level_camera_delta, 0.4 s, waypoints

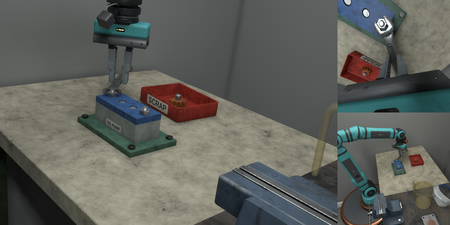R -79 264 886, 0 100 0, -100 0 9, 18. Camera 339, 4 35 94, 99 -11 0

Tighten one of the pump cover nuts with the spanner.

R540500485500558500482
